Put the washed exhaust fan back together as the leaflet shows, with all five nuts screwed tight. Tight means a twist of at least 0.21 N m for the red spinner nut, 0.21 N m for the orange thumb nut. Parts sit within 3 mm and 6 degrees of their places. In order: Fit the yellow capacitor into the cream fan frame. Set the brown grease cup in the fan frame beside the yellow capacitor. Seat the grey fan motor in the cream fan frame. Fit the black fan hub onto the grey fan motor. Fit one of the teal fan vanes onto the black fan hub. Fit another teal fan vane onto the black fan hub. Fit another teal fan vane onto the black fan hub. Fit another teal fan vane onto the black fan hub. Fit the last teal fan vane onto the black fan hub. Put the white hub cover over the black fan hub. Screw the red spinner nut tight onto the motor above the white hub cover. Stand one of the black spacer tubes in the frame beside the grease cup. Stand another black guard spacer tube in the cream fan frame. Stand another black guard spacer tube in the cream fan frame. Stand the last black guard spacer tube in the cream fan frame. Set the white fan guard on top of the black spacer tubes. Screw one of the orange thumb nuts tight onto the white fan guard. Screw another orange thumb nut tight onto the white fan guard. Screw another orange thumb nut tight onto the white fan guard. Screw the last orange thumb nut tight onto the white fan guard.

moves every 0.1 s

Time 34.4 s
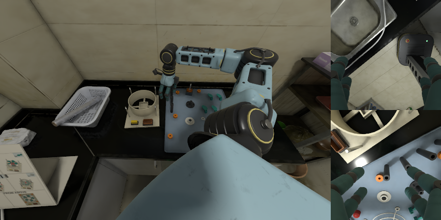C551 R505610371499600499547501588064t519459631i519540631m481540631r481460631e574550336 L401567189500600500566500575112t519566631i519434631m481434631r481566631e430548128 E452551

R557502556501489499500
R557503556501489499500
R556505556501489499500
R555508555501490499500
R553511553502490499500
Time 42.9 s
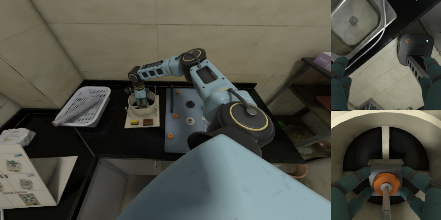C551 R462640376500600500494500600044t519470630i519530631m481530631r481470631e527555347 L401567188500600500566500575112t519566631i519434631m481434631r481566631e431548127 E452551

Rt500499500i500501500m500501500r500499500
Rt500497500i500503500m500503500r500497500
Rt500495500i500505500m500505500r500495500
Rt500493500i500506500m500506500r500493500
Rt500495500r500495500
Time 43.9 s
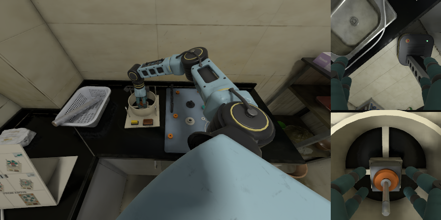C551 R463636377500600500494500600059t519462631i519538631m481537631r481463631e528554347 L401567189500600500566500575112t519566631i519434631m481434631r481566631e431548127 E452551

R516465500500499499500
R533463501500498498500e533482501
R550466503500497497500e545483499
R563473504500497497500e555487495
R570479504499496496500
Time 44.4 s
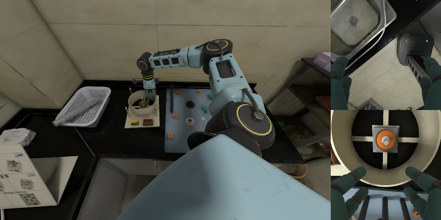C551 R480622378502600501490499599059t519462631i519538631m481537631r481462631e544548347 L401567189500600500566500575112t519566631i519434631m481434631r481566631e431548127 E452551

R573485504499496496500
R575489504499496495500
R575494504500496495500
R575497504500496495500
R575500504500495495500
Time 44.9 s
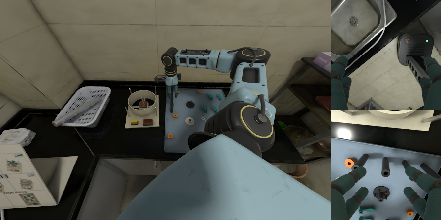C551 R512618380507600502484499599059t519462631i519538631m481537631r481462631e569550339 L401567189500600500566500575112t519566631i519434631m481434631r481566631e430548128 E452551

R575503504500496495500
R574508503500496495500
R571513503500496495500
R560519503500496496500e524513475
R547524502501497496500
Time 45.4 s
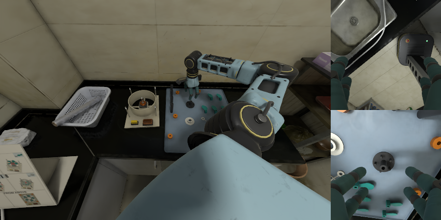C551 R541623383513599503477500597059t519462631i519538631m481537631r481462631e585556326 L401567189500600500566500575112t519566631i519434631m481434631r481566631e430548128 E452551

R529525501
R515522500
R506514499
hold
hold
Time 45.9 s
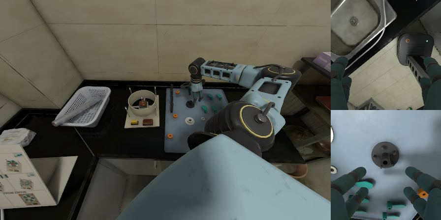C551 R547630383515599504477500597059t519462631i519538631m481537631r481462631e587557324 L401567189500600500566500575112t519566631i519434631m481434631r481566631e430548128 E452551

R500500499
hold
R500501500t500506500i500494500m500494500r500506500
R500504500t500512500i500488500m500488500r500512500
R500510499t500512500i500488500m500488500r500512500
R500517499t500504500i500492500m500492500r500508500
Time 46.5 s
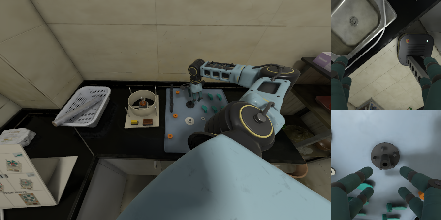C551 R547633383515599504477500597038t519474632i519527631m481527631r481473631e587557324 L401567189500600500566500575112t519566631i519434631m481434631r481566631e430548128 E452551

R500521499t500508498i500489498m500489498r500511498
R501518499t500504500i500496500m500496500r500504500
R501513499t500508498i500489497m500490498r500510498
Rt500515495i500478492m500479492r500521492
R500502499t500499501i500502501m500502501r500498501
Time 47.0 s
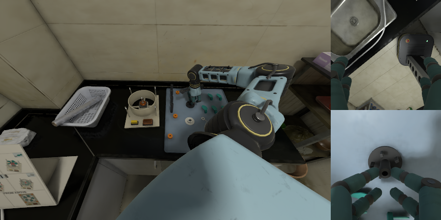C551 R547639383515599504477500597014t519484629i519514628m481510627r481489627e585557326 L401567189500600500566500575112t519566631i519434631m481434631r481566631e430548128 E452551

Rt500494502
Rt500493502i500510503r500488504
Rt500497500i500505501
Rt500505500i500495500m500496500r500504500
Rt500505500i500494500m500495500r500504500
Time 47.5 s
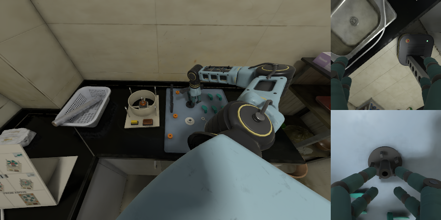C551 R547639382515599504477500597027t519478631i519522631m481521631r481479631e585557326 L401567189500600500566500575112t519566631i519434631m481434631r481566631e430548128 E452551

Rt500505500r500505500
Rt500505500i500495500m500496500r500504500
Rt500505500i500495500m500496500r500504500
Rt500505500i500494500m500495500r500504500
Rt500500499i500500499m500496500r500504500
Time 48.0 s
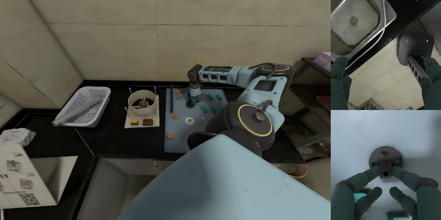C551 R547639383515599504477500597015t519485632i519516632m481513631r481487631e585557326 L401567189500600500566500575112t519566631i519434631m481434631r481566631e430548128 E452551

Rt500499499i500500499m500495500r500504500
Rm500495500r500504500
Rm500495500r500504500
Rm500495500r500504500
Rr500504500
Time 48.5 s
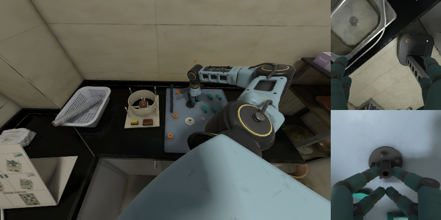C551 R547639383515599504477500597017t519483631i519516631m481506631r481492631e585557326 L401567189500600500566500575112t519566631i519434631m481434631r481566631e430548128 E452551

Rm500499500
Rt500509497i500485494m500487493r500513494
Rt500518492i500472486m500474484r500525484
Rt500524488i500465478m500467475r500533476
R500498500
R500490499m500468475
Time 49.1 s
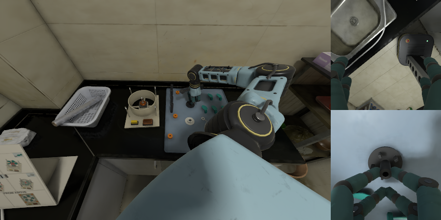C551 R547639383515599504477500597011t519486630i519513630m481504630r481495630e585557326 L401567189500600500566500575112t519566631i519434631m481434631r481566631e430548128 E452551

R498480499m500468476
R491469499500499500500
R481460499500498500500
R466456498500497500500
R453455497499496500500
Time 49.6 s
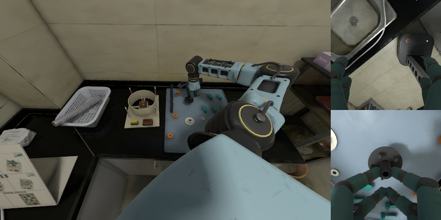C551 R541626382514599504475499597011t519486630i519513630m481504630r481495630e585556326 L401567189500600500566500575112t519566631i519434631m481434631r481566631e430548128 E452551

R442459497499495500500
R437464497499494500500
R433469497500494500500
R431473496500494500500e454481528
R429478495500494500500e450480527
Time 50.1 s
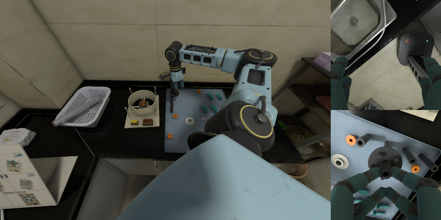C551 R514610381514599505467500594011t519486630i519513630m481504630r481495630e571550338 L401567189500600500566500575112t519566631i519434631m481434631r481566631e430548128 E452551

R429481496500493500500e444478524
R428485496500493501500
R428489496500493501500
R430494496500494501500
R434501496501494501500
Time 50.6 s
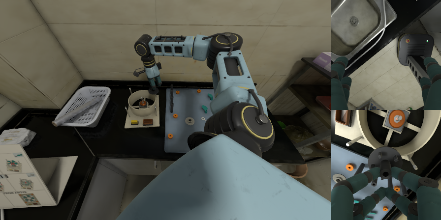C551 R485604380515599506458501591011t519486630i519513630m481504630r481495630e544542346 L401567189500600500566500575112t519566631i519434631m481434631r481566631e430548128 E452551

R446509497501495501500
R460517497501496502500
R478521499
R491521500
R499514500501499501500
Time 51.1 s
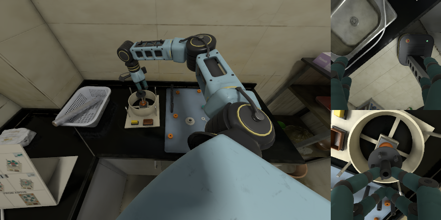C551 R466611379514599507453500588011t519486630i519513630m481504630r481495630e529544347 L401567189500600500566500575112t519566631i519434631m481434631r481566631e431548127 E452551

R501507500
hold
hold
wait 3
R502500500
hold
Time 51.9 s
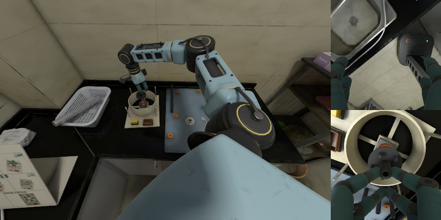C551 R466613379513599508452500588011t519486630i519513630m481504630r481495630e529545347 L401567189500600500566500575112t519566631i519434631m481434631r481566631e431548127 E452551

R502500500
hold
hold
R501500499500504500500
R502502499500508500500
R502503498500511500500e495498500
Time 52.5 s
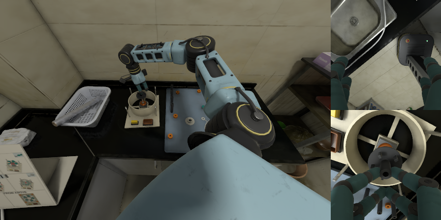C551 R466613379513599507455500589011t519486630i519513630m481504630r481495630e529545347 L401567189500600500566500575112t519566631i519434631m481434631r481566631e431548127 E452551

R502503498500512500500
R501503499
R501504499
R501504499
R501504499
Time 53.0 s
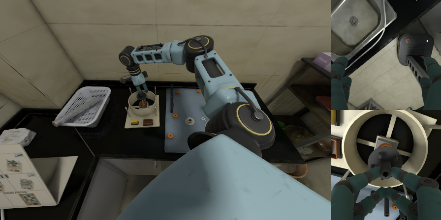C551 R466615378514599506466500594011t519486630i519513630m481504630r481495630e528545347 L401567189500600500566500575112t519566631i519434631m481434631r481566631e431548127 E452551

R501506500
R501507500
R501505499
R501502499
hold
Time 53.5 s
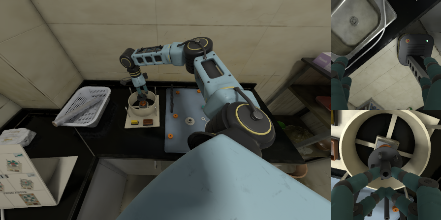C551 R466617378514599506466500594011t519486630i519513630m481504630r481495630e528546347 L401567189500600500566500575112t519566631i519434631m481434631r481566631e431548127 E452551

hold
R501506500
R501513499
R501522499
R501527499
R501524500
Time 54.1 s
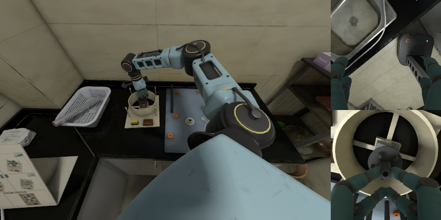C551 R466624378514599505466500594011t519486630i519513630m481504630r481495630e527549347 L401567189500600500566500575112t519566631i519434631m481434631r481566631e431548127 E452551

R501516500
R501507499
hold
hold
R501500500
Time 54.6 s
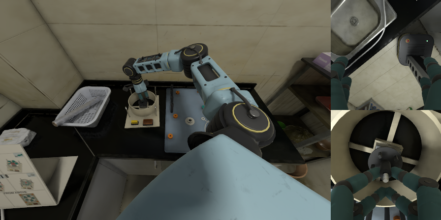C551 R466628378514599506466500594011t519486630i519513630m481504630r481495630e526551347 L401567189500600500566500575112t519566631i519434631m481434631r481566631e431548127 E452551

hold
Rt500517492i500473485m500475483r500525483
Rt500506498i500490496m500491495r500509495
Rt500499500i500501500m500501500r500499500
Rt500497500i500503500m500503500r500497500
Rt500495500i500505500m500505500r500495500
Rt500491500i500509500m500514500r500487500
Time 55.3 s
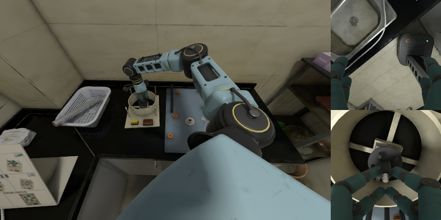C551 R466628378514599506466500594018t518482630i519517631m481508630r481491630e526551347 L401567189500600500566500575112t519566631i519434631m481434631r481566631e431548127 E452551

Ri500506500m500514500
Rt500497501r500490501
R501498499m500505500r500495500
R502490499t500502500
R506481499500499500500t500502500r500499500
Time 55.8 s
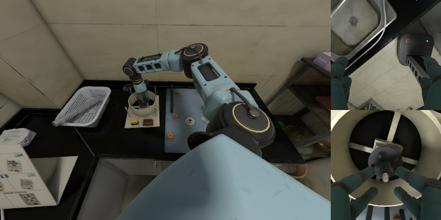C551 R466628378514599506466500594030t518477631i519522631m481521631r481479631e527551347 L401567189500600500566500575112t519566631i519434631m481434631r481566631e431548127 E452551

R519475498500494499500
R535474496500488499500e539486501
R555478495501482498500e555488499
R569484493501477497500
R577490491501474497500
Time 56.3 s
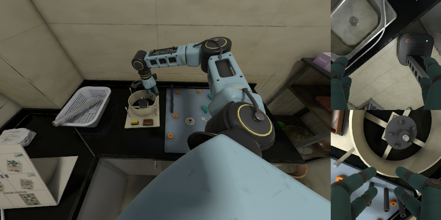C551 R483618377514598510448499585028t518478631i519523631m481521631r481478631e546546347 L401567188500600500566500575112t519566631i519434631m481434631r481566631e431548127 E452551

R580494490501472497500
R580497491502472496500
R581500491502472496500
R581503491502472496500
R581506490502472497500e565530437
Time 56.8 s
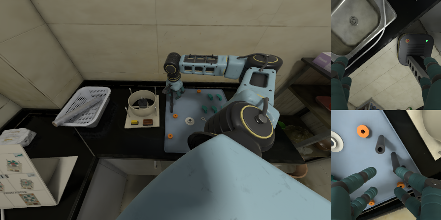C551 R514616374512598518420499560028t518478631i519523631m481521631r481478631e580554331 L401567189500600500566500575112t519566631i519434631m481434631r481566631e430548128 E452551

R581508490503473497500e557528429
R581511490503473497500e547524424
R580514491503473497500e538515422
R578518491503474498500e527508426
R568522492503477498500e518503438
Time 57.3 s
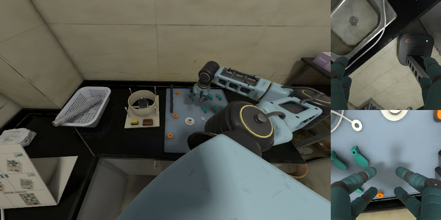C551 R548621371505596526402499522028t518478631i519523631m481521631r481478631e600563299 L401567189500600500566500575112t519566631i519434631m481434631r481566631e430548128 E452551

R555525494503482498500
R535526496502488499500e505493477
R518524498e503488493
R506516499
R501508500
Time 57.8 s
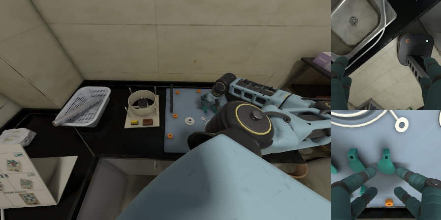C551 R566632369499596529400499500028t518478631i519523631m481521631r481478631e603560289 L401567189500600500566500575112t519566631i519434631m481434631r481566631e430548128 E452551

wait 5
R499500500
hold
R499500500
hold
hold
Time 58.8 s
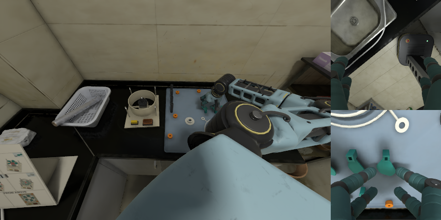C551 R566632369500596529400500501028t518478631i519523631m481521631r481478631e603560289 L401567189500600500566500575112t519566631i519434631m481434631r481566631e430548128 E452551

R499504499500501500500
R499509499500503500500
R499517499
R499521500
R499519500
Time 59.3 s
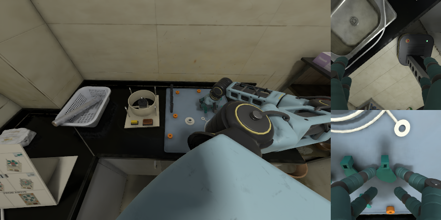C551 R566638369501596529400500503028t518478631i519523631m481521631r481478631e602561291 L401567189500600500566500575112t519566631i519434631m481434631r481566631e430548128 E452551

R500513500
R500507499e499504501
hold
hold
hold
Rt500504500i500496500m500496500r500505500
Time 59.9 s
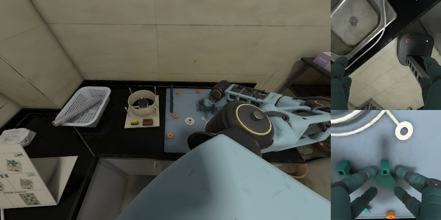C551 R566641369501596529400500503028t518478631i519523631m481521631r481478631e602562291 L401567189500600500566500575112t519566631i519434631m481434631r481566631e430548128 E452551

hold
Rt500504500i500496500r500505500
Rt500504500i500496500m500496500r500505500
Rt500504500i500496500r500505500
Rt500504500i500496500m500496500r500505500
